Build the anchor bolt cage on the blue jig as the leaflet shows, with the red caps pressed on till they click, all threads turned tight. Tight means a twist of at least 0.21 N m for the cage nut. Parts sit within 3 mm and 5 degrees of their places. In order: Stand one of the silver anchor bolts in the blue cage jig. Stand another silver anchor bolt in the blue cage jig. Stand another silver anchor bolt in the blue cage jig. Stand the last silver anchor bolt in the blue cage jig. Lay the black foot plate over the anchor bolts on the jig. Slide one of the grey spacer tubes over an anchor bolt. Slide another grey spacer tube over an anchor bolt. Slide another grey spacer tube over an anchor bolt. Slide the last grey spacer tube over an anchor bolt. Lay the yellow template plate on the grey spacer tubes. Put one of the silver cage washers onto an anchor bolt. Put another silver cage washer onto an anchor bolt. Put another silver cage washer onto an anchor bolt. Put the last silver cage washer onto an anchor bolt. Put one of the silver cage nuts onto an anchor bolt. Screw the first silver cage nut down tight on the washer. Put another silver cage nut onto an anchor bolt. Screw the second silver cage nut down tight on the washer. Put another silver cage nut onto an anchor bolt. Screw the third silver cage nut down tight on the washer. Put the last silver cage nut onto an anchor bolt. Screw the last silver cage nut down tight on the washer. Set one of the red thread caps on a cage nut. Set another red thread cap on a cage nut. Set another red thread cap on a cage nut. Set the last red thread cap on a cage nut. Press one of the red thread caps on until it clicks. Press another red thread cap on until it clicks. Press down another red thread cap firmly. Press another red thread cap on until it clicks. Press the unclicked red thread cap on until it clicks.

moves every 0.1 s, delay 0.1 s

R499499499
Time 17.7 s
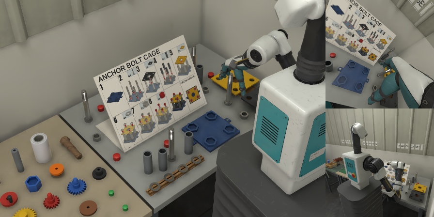C541 R556747570500600500447500585096t515488623i521606624m504606625r487607622l472604602e624749523

R499496499
R499490499e502490501
R499483499e502483500
R499481499e503480499
R499488499e503486499
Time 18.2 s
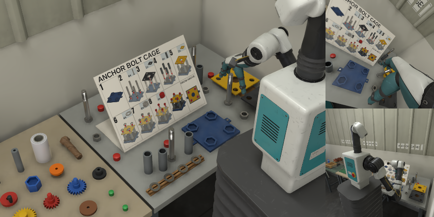C541 R556742571500600500447500585096t515488623i521606624m504606625r487607622l472604602e624744524

hold
hold
hold
hold
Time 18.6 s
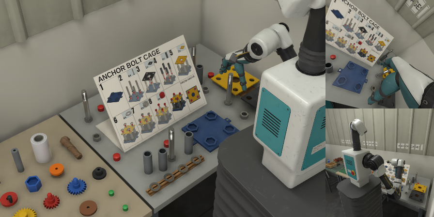C541 R556741570500600500447500585096t515488623i521606624m504606625r487607622l472604602e624743523

hold
hold
R498498499
R496498498500500502500
R494498498499500504500
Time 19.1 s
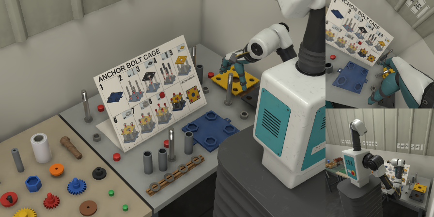C541 R556741570500600500447500585096t515488623i521606624m504606625r487607622l472604602e624743523

R491498498498501506500
R488497498498501508500
R484497497497502511500
R481496496496502513500
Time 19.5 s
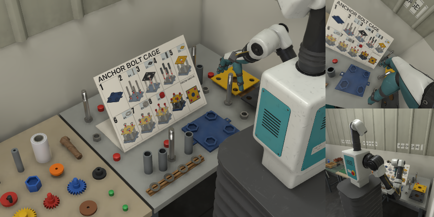C541 R553740570493600498447498585096t515488623i521606624m504606625r487607622l472604602e624743523

R479494495495502515500
R477492495494503517500
R475490494492503520500
R474488494490504522500
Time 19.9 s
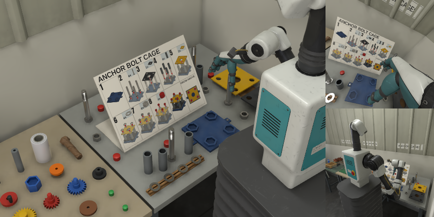C541 R545739568474596492451494587096t515488623i521606624m504606625r487607622l472604602e624744521

R473485493488505524500
R473482493486506526500
R474478494483506529500
R477474496481507530500
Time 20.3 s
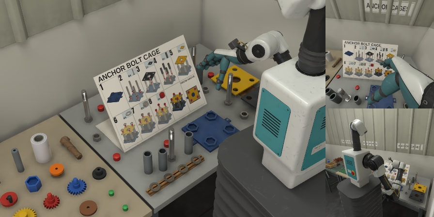C541 R532732565441578479460494591096t515488623i521606624m504606625r487607622l472604602e624745519

R480471499478508532500
R483468502476509533500
R488465506473509535500
R494464511470510536500
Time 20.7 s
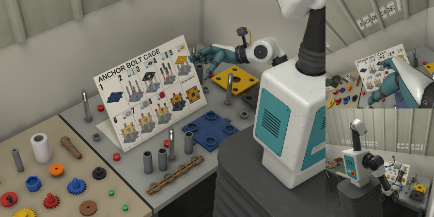C541 R524719565413538469470508595096t515488623i521606624m504606625r487607622l472604602e625746516

R501465517468511537500
R508466524466511538500
R515469531463512540500
R523475538461512541500
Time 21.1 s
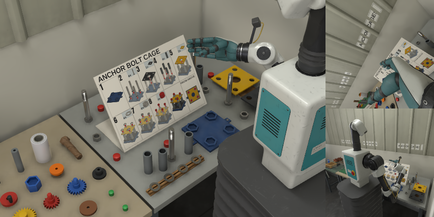C541 R525704573405479478472535590096t515488623i521606624m504606625r487607622l472604602e625747513

R531480543461513542500
R539481545464513543500
R544478542469514543500
R548475540473515544500
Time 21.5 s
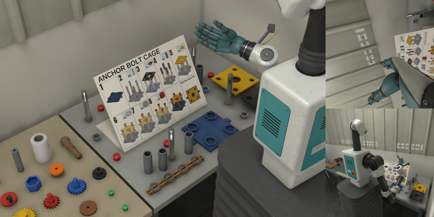C541 R539694592431430516459557571096t515488623i521606624m504606625r487607622l472604602e625748509

R551476536476515544500
R555482534477515544500
R556493531477515543500
R554504528477515542500
